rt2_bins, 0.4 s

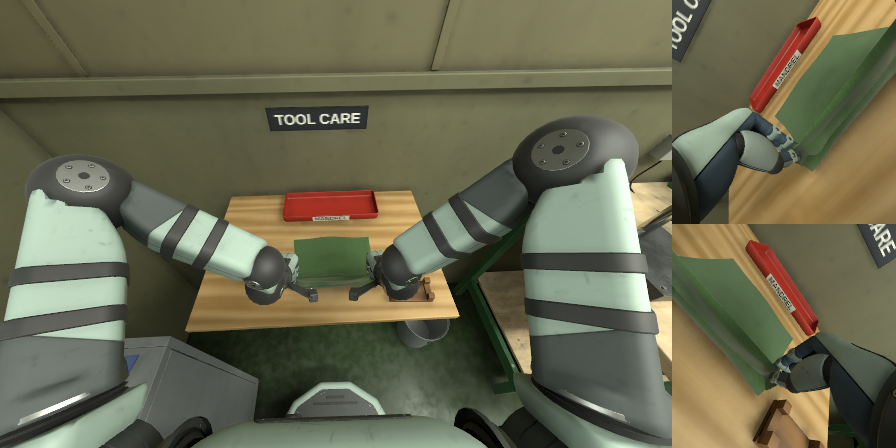R 424 -106 61, 5 0 -100, 100 8 5, 0, tips 12 33 105, 18 42 105, 2 40 106, -11 38 102. L 423 104 60, 5 0 -100, -100 6 -5, 0, tips 13 -28 104, 18 -39 104, 5 -38 105, -10 -38 102. Base. Camera 131 -2 626, 64 -2 -77, -3 -100 0

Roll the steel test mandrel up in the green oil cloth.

0 163 128 113 128 128 128 254 128 128 128 128 128 128 128 128 128 128 128 128 164 130 113 128 128 128 255 128 128 128 128 128 128 128 128 128 128 128 128 128 128 128
